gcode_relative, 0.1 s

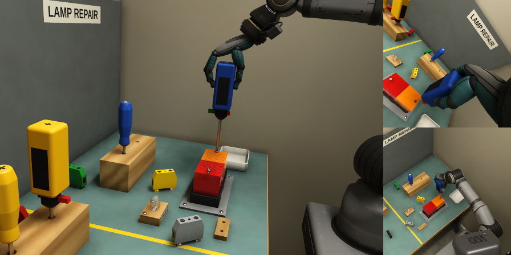R 415 -82 254, -2 -2 -100, 100 1 -2, 37, tips 13 11 105, 21 61 105, 5 61 105. Base. Camera 326 652 385, 19 -93 -32, -97 -23 9

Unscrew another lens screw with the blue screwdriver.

G91 G1 X0.1 Y-0.1 Z-1.7 A0.0 B0.0 C0.0 S22.1
M100 (thumb) -0.8 2.7 -1.0
M100 (index) -1.2 -0.3 -0.4
